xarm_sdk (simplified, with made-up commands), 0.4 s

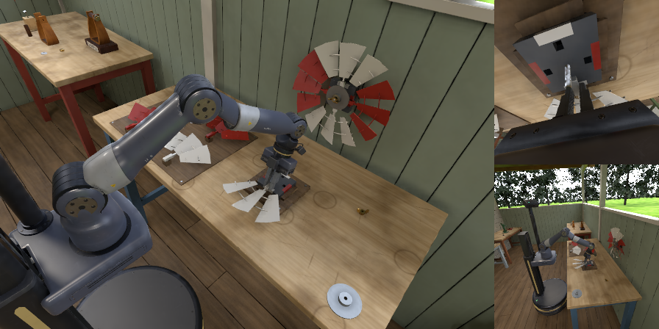R 558 -206 52, -37 0 -93, 1 -100 0, 13. Base. Camera -10 -612 779, 55 49 -68, 70 -71 4
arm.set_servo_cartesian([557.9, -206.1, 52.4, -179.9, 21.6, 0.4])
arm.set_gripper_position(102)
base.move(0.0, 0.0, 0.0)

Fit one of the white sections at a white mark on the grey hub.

arm.set_servo_cartesian([558.1, -205.7, 51.6, -179.9, 21.7, 0.4])
arm.set_gripper_position(226)
